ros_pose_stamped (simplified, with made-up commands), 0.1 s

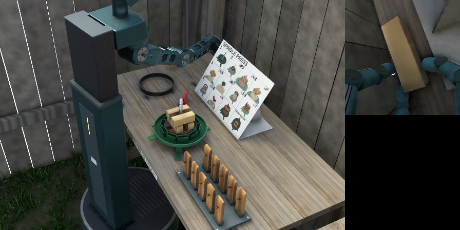R 671 -97 25, 6 -55 -83, -33 78 -53, 42, tips 0 -23 153, 35 20 153, -21 12 153. Base. Camera -825 -1303 1302, 51 59 -63, 76 -65 1
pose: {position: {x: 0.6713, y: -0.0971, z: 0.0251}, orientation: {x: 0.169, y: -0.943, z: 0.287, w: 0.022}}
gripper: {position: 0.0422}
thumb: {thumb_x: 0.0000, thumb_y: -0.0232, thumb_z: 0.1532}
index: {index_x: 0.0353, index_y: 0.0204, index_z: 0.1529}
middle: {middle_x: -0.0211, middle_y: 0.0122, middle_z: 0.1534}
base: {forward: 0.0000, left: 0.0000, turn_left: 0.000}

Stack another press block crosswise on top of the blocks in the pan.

pose: {position: {x: 0.6713, y: -0.0970, z: 0.0253}, orientation: {x: 0.169, y: -0.943, z: 0.287, w: 0.022}}
gripper: {position: 0.0324}
thumb: {thumb_x: 0.0000, thumb_y: -0.0162, thumb_z: 0.1532}
index: {index_x: 0.0283, index_y: 0.0164, index_z: 0.1529}
middle: {middle_x: -0.0171, middle_y: 0.0092, middle_z: 0.1544}
